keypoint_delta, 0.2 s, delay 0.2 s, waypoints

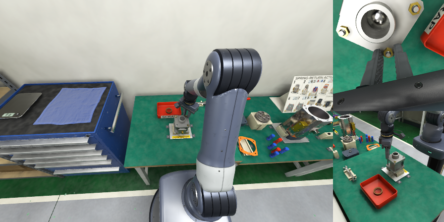R 129 613 481, 0 100 0, -74 0 67, 20. Base. Head -3 50. Camera 753, 0 77 64, 100 0 0

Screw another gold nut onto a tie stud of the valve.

R500501500501499502500499500 B500500500 E500500
